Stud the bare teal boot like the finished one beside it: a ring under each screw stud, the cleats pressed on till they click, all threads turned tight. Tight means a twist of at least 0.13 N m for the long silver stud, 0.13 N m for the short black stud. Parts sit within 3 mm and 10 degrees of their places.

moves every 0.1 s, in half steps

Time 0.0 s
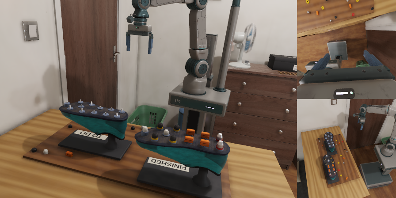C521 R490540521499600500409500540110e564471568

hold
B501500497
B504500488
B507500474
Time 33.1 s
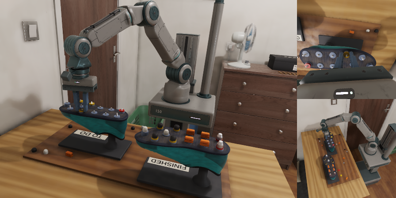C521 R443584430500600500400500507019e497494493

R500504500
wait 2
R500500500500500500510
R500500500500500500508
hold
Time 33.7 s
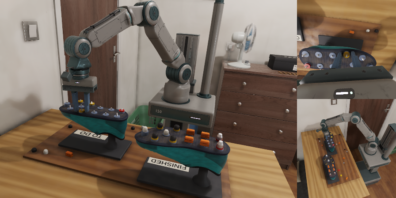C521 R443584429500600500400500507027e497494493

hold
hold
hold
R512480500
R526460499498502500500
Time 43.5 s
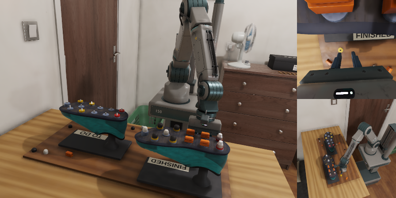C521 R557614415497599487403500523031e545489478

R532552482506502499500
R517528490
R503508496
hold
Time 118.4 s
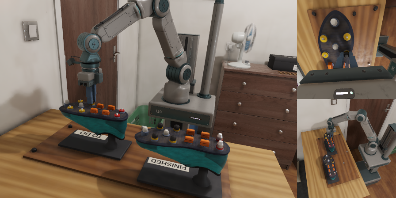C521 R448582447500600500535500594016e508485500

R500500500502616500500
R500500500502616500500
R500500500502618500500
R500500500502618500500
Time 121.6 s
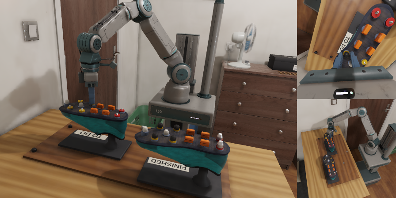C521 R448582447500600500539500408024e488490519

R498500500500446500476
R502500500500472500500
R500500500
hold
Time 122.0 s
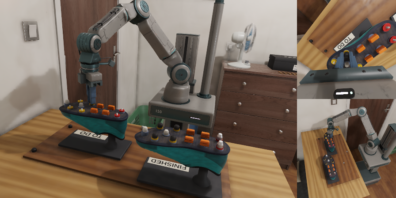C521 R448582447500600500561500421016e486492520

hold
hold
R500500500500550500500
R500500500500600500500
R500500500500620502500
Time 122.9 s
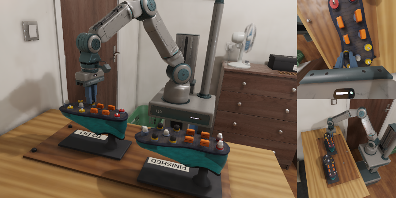C521 R448582447501600500443500418016e494487513

R500500500500620502500
R500500500500622502500
R500500500502622502500
R500500500502620502500e516496484
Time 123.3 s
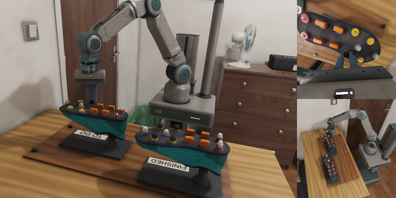C521 R448582447500600499402500482016e499486508

R500500500502620502500
R500500500500620502500
R500500500500620502500
R500500500500620502500
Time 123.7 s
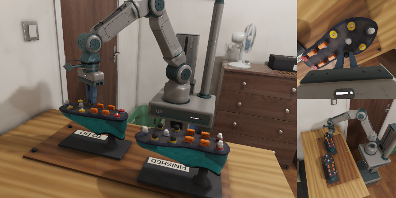C521 R448582447500600500432500574016e503485505

R500500500502620500500
R500500500502620500500
R500500500502622500500
R500500500502622502500
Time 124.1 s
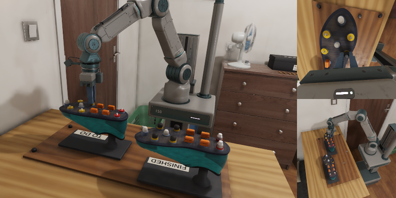C521 R448582447500600500516500599016e507485500

R500500500502620502500
R500500500500620500500
R500500500500620500500
R500500502502620500500e512502484
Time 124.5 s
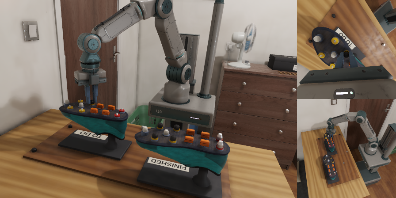C521 R448582447500600500587500549016e511485496

R500500502502616500500
R500500502500588500500
R500500502500546500510
R500500502500476500508
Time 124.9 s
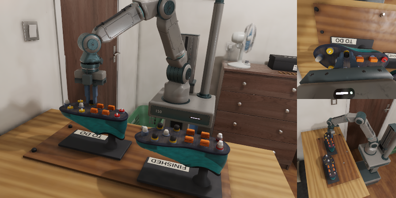C521 R448582447500600500599500490017e513485493

R500500500500414500500
R500500500500386500500
R500498500500380500500
R500498500500378500500
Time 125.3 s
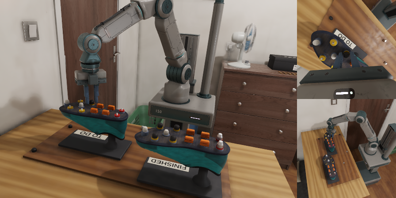C521 R448582448500600500581500558024e510485497

R500500498500378500500
R500500500500380500500
R500500500500380498500
R500500500500380498500e477502523
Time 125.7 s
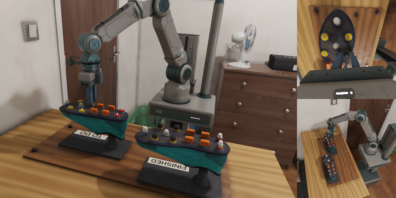C521 R448582447500600500505500600024e507485500

R500500500500380500500
R500500500500380500500
R500500500500380500500
R500500500500380498500
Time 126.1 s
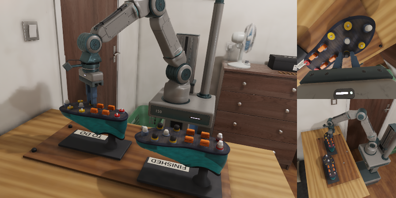C521 R448582447500600500425500566024e503485505

R500500500500378498500
R500500500500378498500
R500500500500380500500e477506523
R500500500500380500500
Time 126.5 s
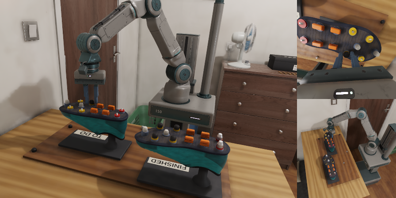C521 R448582447500600500402500482024e498486509

R500500502500380498500
R500500500500380498500
R500500500500380500500
R500500500500380500500
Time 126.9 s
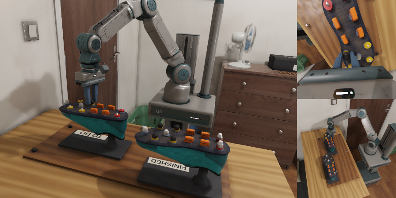C521 R448582447500600500453500412024e494488514

R502500500500380498500
R500500500500380498500e469516528
R500500500500384498500
R500500500500412498500
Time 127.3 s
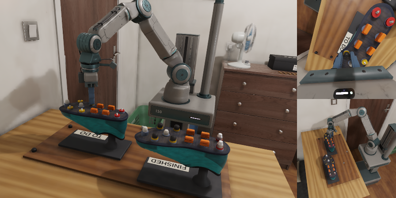C521 R448582447500600500539500408024e488491519

R500500498500446500476
R500500500500474500500
hold
hold
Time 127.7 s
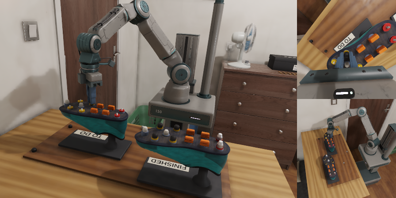C521 R448582447500600500561500421016e486492520

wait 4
R500500502
hold
hold
R500500502498550500500
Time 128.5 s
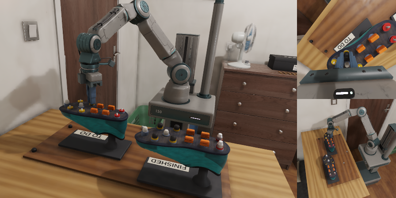C521 R448582447500600500561500421016e486492520

R500500502500600500500
R500500502500620502500
R500500502500622502500
R500500502500620502500
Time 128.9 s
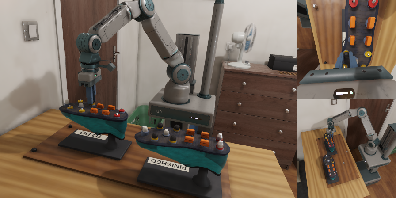C521 R448582447500600500474500403016e492488516

R500500502500620502500
R500500502502620500500
R500500502502622500500
R500500502502622502500
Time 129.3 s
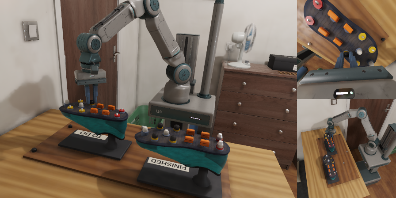C521 R448582447500600500413500451016e497486511

R500500500502620500500
R500500500500620500500e514496484
R500500500500620502500
R500500500500620502500
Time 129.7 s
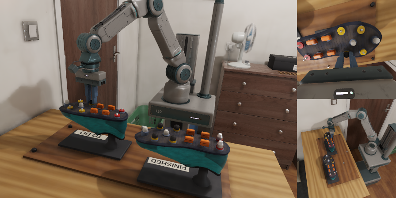C521 R448582447500600500412500547016e501485507

R500500500502620502500
R498500502502620500500
R498500502500622500500
R498500502500622502500
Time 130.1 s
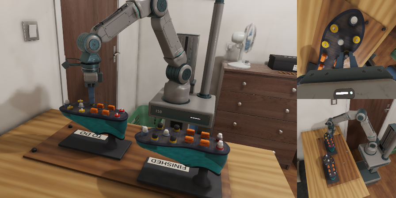C521 R448582447500600500483500598016e505485502

R498500502502620502500
R498500502502620502500
R498500502502620500500
R500500502502620500500e512502484
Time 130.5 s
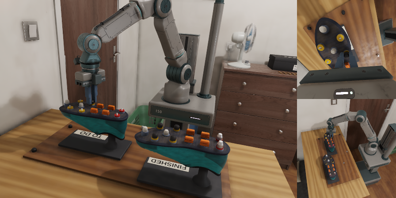C521 R448582447500600500557500582016e509485498

R500500502502620500500
R500500502502622500500
R500500502502616500500
R500500502502588500500
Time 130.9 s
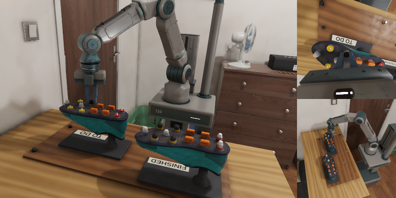C521 R448583447500600500600500499016e512485494

R500498502502546500510
R500500502500476500508
R500500502500414500500
R500500500500384500500
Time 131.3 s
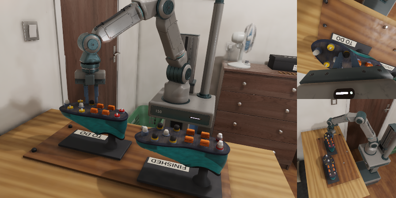C521 R448582448500600500599500517024e512485494

R500500500500378500500
R500500500500380500500
R500500500500380500500
R500500500500380500500e479498525
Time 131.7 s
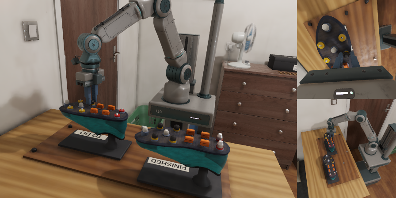C521 R448583448500600500537500593024e509485498

R500500500500380498500
R500498500500380498500
R500500498500378500500
R500500500500378500500
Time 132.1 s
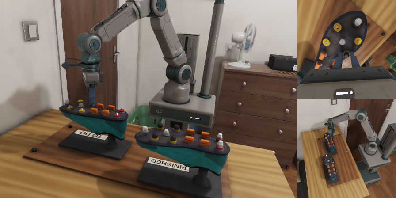C521 R448582447500600500450500587024e504485503

R500500502500380498500
R500500500500380498500
R500500500500380500500
R500500500500380500500
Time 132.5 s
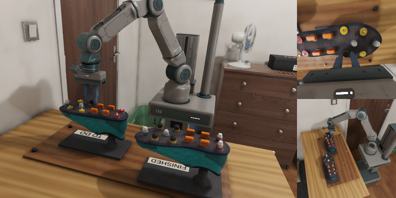C521 R448582447500600500401500515024e501485507

R500500500500380498500e475506525
R500500500500380498500
R500500500500380498500
R502500500500380500500
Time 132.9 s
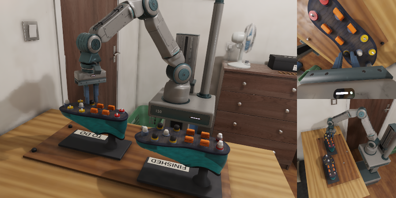C521 R448582447500600500419500441024e496487512

R500500500500380500500
R500500500500380498500
R500500500500380498500
R500500500500378498500e469516528
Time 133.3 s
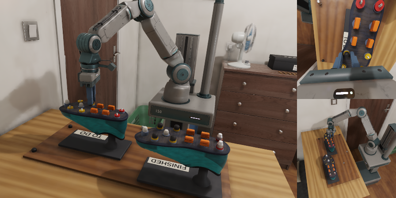C521 R448582447500600500507500400024e491489516

R500500500500384498500
R500500500500414498500
R500500500498446500476
R502500500498474500500
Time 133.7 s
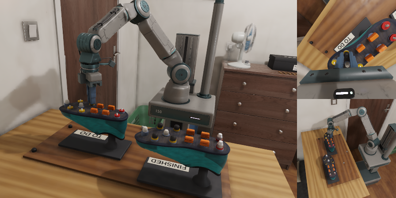C521 R448582447500600500558500418017e486491520

R500500502500492500500
hold
hold
hold
R500500502500550500500
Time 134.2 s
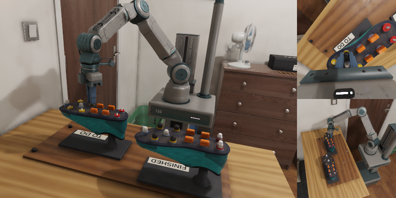C521 R448582447500600500561500421016e486491520

R500500502500600500500
R500500502502620500500
R500500502502620502500
R500500502502620502500
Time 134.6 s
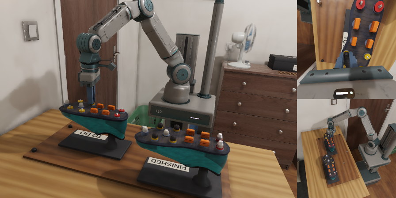C521 R448582447500600499497499400016e492488516

R500500502502620502500
R500500502502620500500
R500500502502620500500
R500500502502620500500
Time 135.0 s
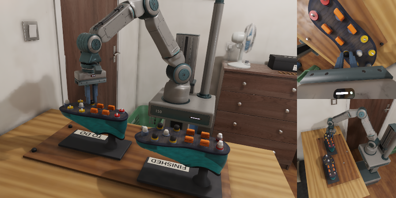C521 R448582447500600499420500440016e497486511

R500500502502618500500
R500500502502618500500e514496484
R500500502502620500500
R500500502500620500500
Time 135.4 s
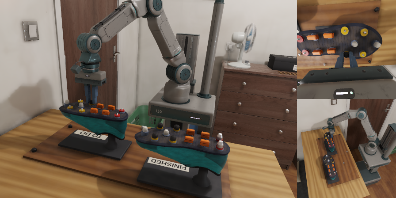C521 R448582447500600500403500524016e501485507

R500500502500620502500
R500500502502620500500
R500500502502620500500
R500500502502618500500
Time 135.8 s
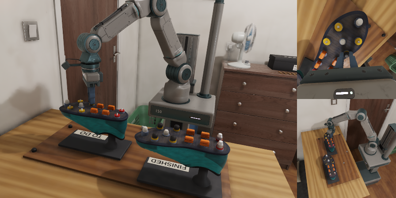C521 R448582447500600500468500595016e505485503

R500500502502618500500
R500500502502620500500
R500500502502620500500
R500500502502620500500
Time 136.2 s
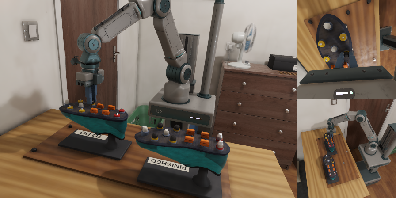C521 R448582447500600499553500585016e509485498

R500500502502612500500e512502484
R500500502502572500500
hold
hold
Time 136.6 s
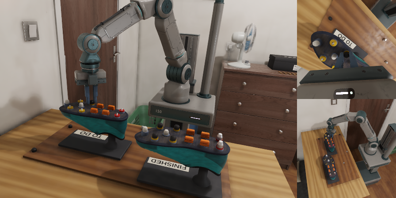C521 R448582448500600500589500546017e511485496

R500500500500502500500
R500500500500502500510
R500500500500502500507
hold
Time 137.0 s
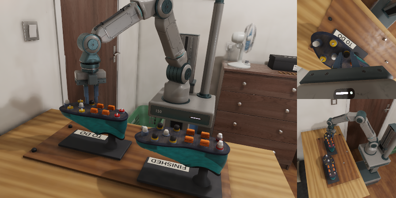C521 R448583448500600500589500546024e510485496

hold
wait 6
R500480502500486500500
R499462510500470500500
R495456527500456502500
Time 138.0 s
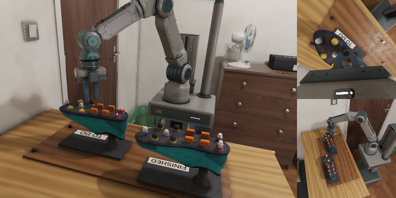C521 R448580448500600500586500552024e511484498

R489464542502444502504
R483476555502434500500
R476490564500428500500
R471510570500422500500
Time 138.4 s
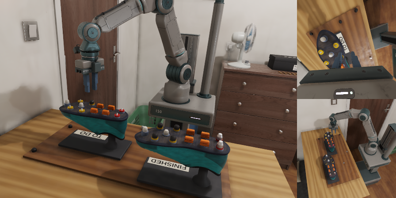C521 R444573459499600500550500587028e512480506

R467528573500416500500
R461550571500414500500
R456566570500412500500
R456582566500412500500
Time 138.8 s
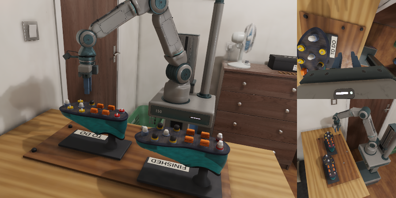C521 R436583475499600500488500599028e505482511

R455590562500414500500e433532527
R455594560500418500500
R455594556500422500500
R460592549502430500500
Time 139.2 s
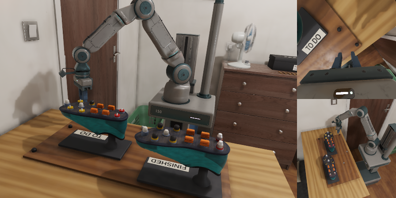C521 R426603488499600499433500574028e489490517

R463584545502438500500
R470570536500448500500
R477554527500462500500
R488530514500480500500
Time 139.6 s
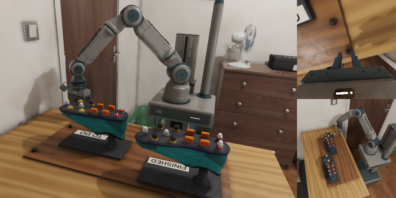C521 R420618495500600499411500546028e478499522

R496510502500492500500
hold
R502498500
R502502500
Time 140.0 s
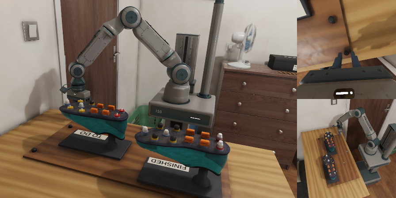C521 R419620496500600500408500540028e477500522

R500514500
R500524500
R500520500
R502510502
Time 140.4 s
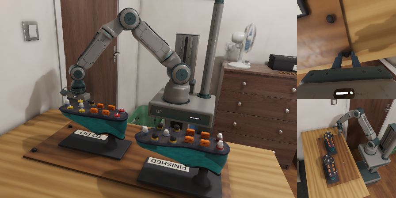C521 R419624496500600500408500540028e475502521

hold
R500500500
R500500500500500500472
hold
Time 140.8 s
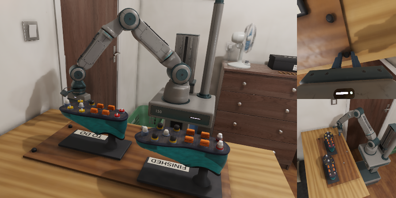C521 R419624496500600500409500540017e475502521

hold
hold
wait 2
R501482496500486500500
R503462492500468500500
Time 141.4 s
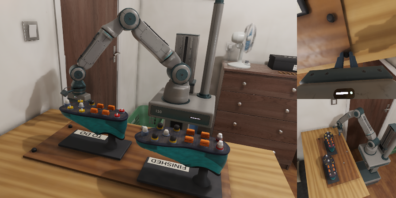C521 R419623496500600500407500537017e476501522

R508444485500450500500
R511434478500438500500
R514426470502426500500
R518418464502418500500
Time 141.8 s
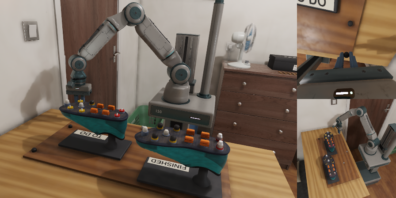C521 R421611492500600500400500500017e481495525

R519414457500412500500
R520414453500408498500
R522416449500404498500
R521418445500402500500e516486512
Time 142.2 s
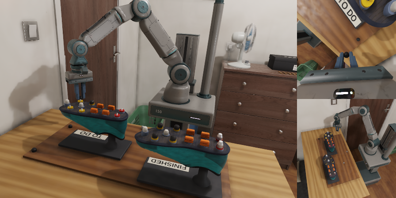C521 R426590481500600500428500431017e488489528

R521426443500402500500
R521434439500404498500
R520448435500408498500
R520462435500412498500
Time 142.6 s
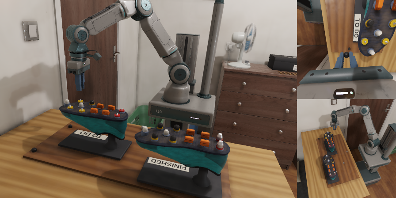C521 R430576468499600500491500400017e489488528

R520478437500420498500
R517492439500428498500
R513504446500442498500
R511510456500456498500
